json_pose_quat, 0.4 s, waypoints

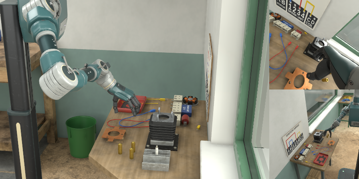R 382 -103 130, 5 13 -99, 99 -10 4, 66, tips 15 4 125, 21 85 126, 4 86 125, -13 87 121, -28 88 109. Base. Camera 474 -1678 829, -3 93 -36, 100 4 0
{"arm": {"position": [0.382, -0.103, 0.130], "rotation": [0.032, -0.740, -0.669, -0.062], "gripper": 0.066, "thumb": [0.015, 0.004, 0.125], "index": [0.021, 0.085, 0.126], "middle": [0.004, 0.086, 0.125], "ring": [-0.013, 0.087, 0.121], "little": [-0.028, 0.088, 0.109]}, "base": [0.000, 0.000, 0.000]}

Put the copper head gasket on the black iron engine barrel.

{"arm": {"position": [0.376, -0.101, 0.133], "rotation": [0.028, -0.739, -0.669, -0.071], "gripper": 0.088, "thumb": [0.015, -0.006, 0.124], "index": [0.021, 0.100, 0.125], "middle": [0.004, 0.100, 0.125], "ring": [-0.013, 0.100, 0.121], "little": [-0.028, 0.101, 0.104]}}
